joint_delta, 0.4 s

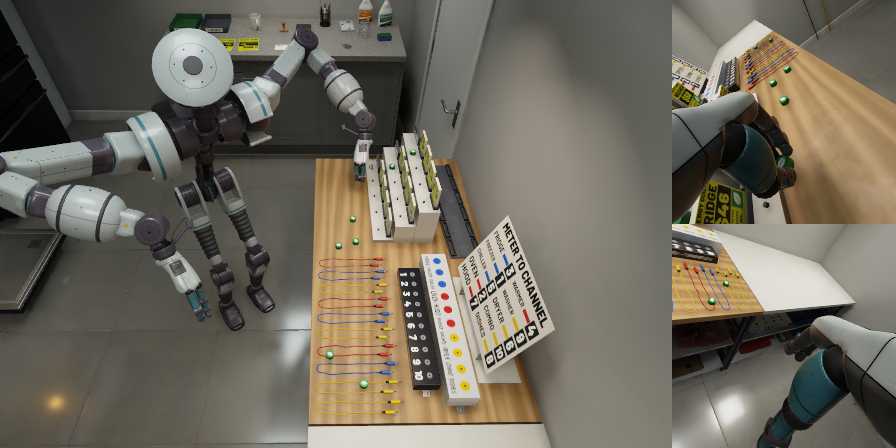R joints -4 115 22 135 64 -52 72, 579 -308 1097, 0 0 -100, 100 0 0, 119, tips 21 -14 152, 30 130 154, 6 130 155. L joints 96 128 -105 122 127 -39 -72, 267 591 924, 4 -2 -100, -79 61 -4, 18, tips 22 -38 153, 30 -75 154, 6 -78 154. Torso joints 485. Base. Camera 1394 -394 2194, -54 41 -73, 59 81 1

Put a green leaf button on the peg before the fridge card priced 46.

R501499499500500500499500 L516473535411533437491485t502485496i499510497m500505498 B500500500
